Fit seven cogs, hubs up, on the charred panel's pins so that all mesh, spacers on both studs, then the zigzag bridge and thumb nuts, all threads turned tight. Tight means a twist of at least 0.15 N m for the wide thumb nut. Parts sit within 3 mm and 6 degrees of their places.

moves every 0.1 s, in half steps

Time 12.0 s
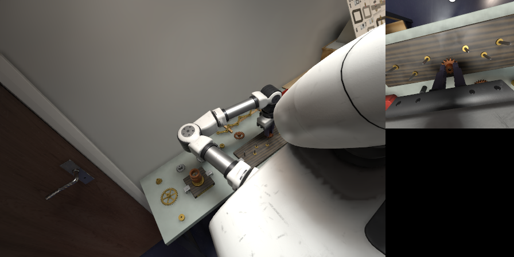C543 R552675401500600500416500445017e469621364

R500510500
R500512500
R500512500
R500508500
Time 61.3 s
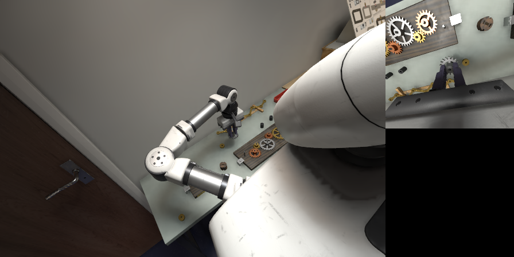C543 R512662398499600500411499454017e448609330

R612498530500504500500
R612500533
R612500533501504498500
R612500533501504498500
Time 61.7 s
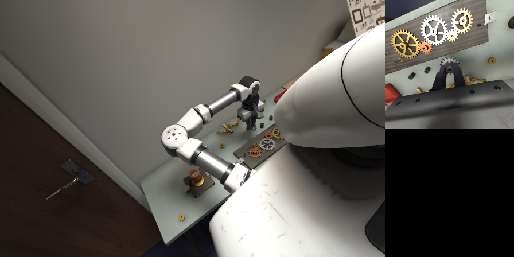C543 R535662405500600500410500456017e460606350

R612500533
R612502533500504500500
R612506533
R608508532501504498500
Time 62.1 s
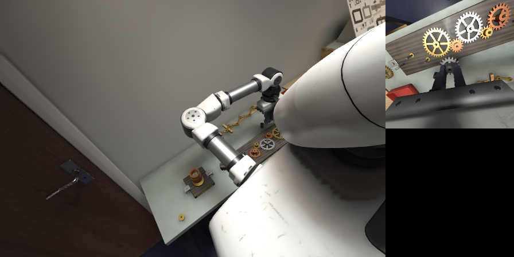C543 R558663412500600499409499458017e476605367

R597516530
R584520525501502498500
R555526516500502500500
R527526507
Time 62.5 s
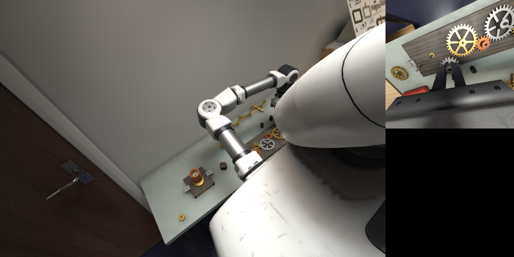C543 R573667416500600500409500459017e490607377

R506520502
hold
R500502500
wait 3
R500502500
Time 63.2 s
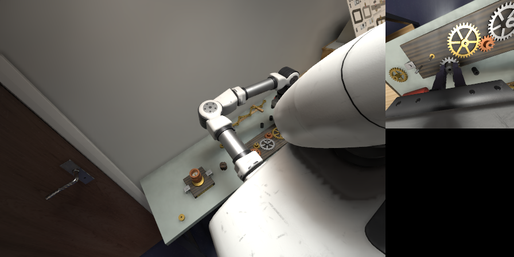C543 R573669416500600500409500459017e491609377

R500506500
R500510500
R500510500
R500510500
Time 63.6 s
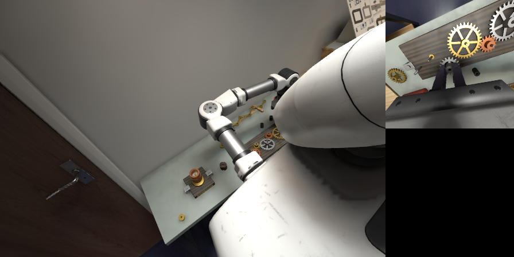C543 R573671416500600500409500459017e491610378

R500510500
R498512499
R501512498
R501510498
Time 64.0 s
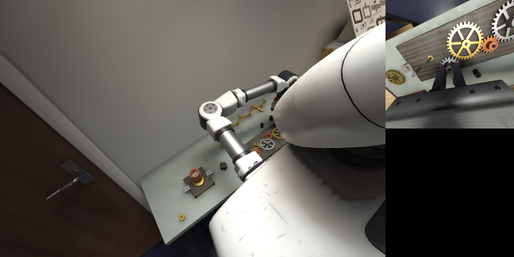C543 R573673416500600500409500459017e491611378

R501510498
R501510498
R500510500
R501510498
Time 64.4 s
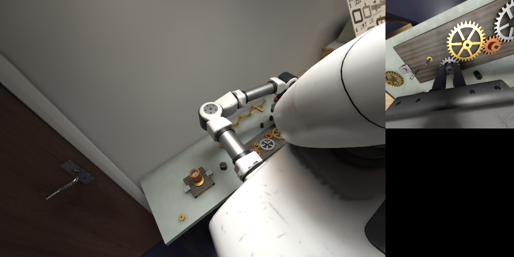C543 R573675416500600500409500459017e491612378

R501512498
R501512498
R501510498
R501508498
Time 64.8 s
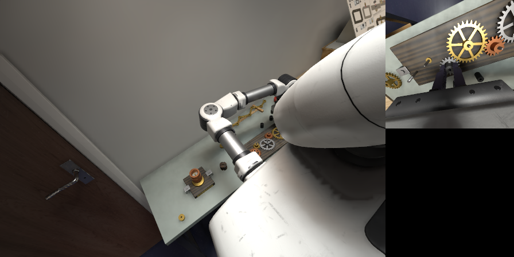C543 R573677417500600500409500459017e491613378

hold
hold
R500500500
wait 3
R500500500500500500512
hold
hold
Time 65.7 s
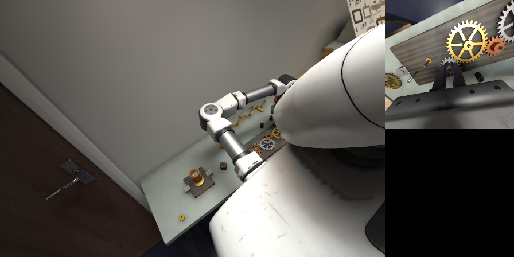C543 R573677417500600500409500459017e491613378

hold
hold
hold
R500494500
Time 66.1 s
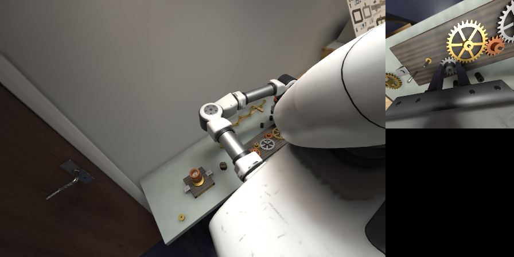C543 R573677416500600500409500459029e491613378

R500480500
R504464501500498500500
R512450507500496500500
R528448516500494500500
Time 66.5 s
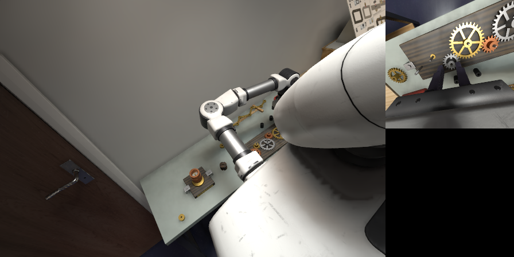C543 R575670417500600500409500458029e492610378

R549464528500494500500
R569482541500494500500
R583496549502494501500
R591500552502492501500
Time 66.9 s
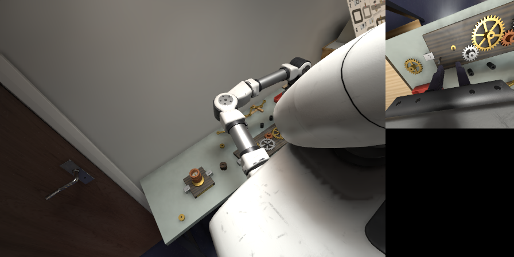C543 R589666426500600500411500454029e506608383

R592502553502492501500
R594502554500492500500
R592508553501492498500
R588520550503492500500
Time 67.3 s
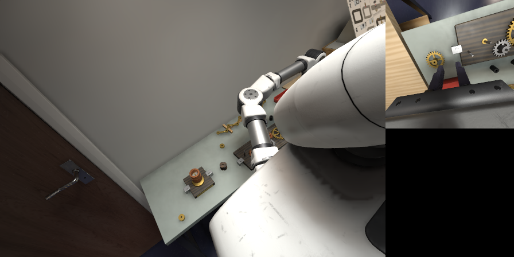C543 R608667436500600499414500448029e528611388

R571536542503494500500
R550544530503496500500
R525544516501496498500
R510532507
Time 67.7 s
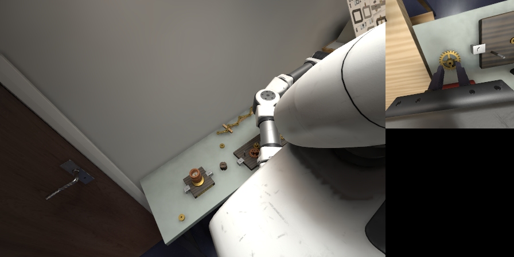C543 R617675441500600499416500446029e543617388

R500518503
hold
hold
R497514500502500501500
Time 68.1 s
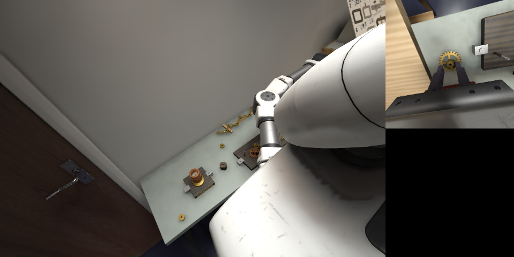C543 R617676441500600500416500445029e543618388

R497530500
R497536500
R498530499
R500516500
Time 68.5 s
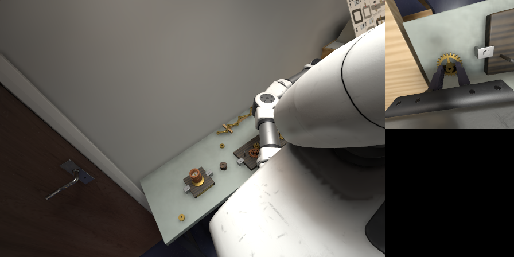C543 R616682441500600500416500445029e543621388

R500506500
hold
R500500500500500500471
hold
hold
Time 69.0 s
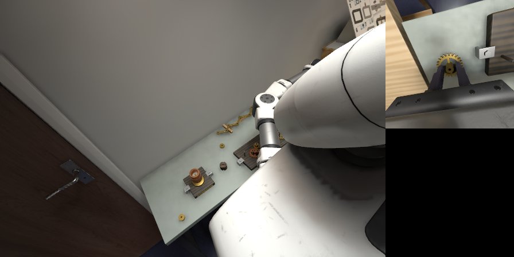C543 R616683442500600500416500445025e543621388

hold
hold
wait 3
R500482500
R500460500
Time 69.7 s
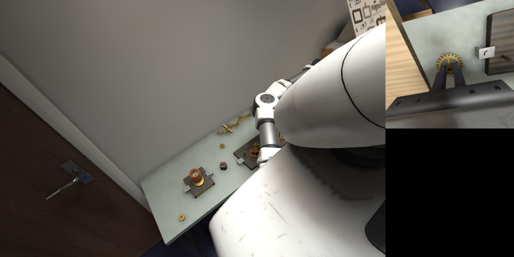C543 R616682442500600500416500445017e543621388

R500430500
R498412499
R493410492500502500500
R480424483
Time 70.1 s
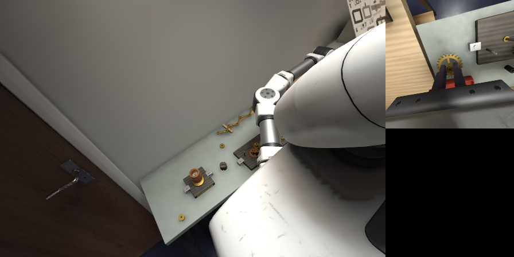C543 R616666441500600501416500446017e543613387

R458452466
R438474449
R421492435497502500500
R416496428
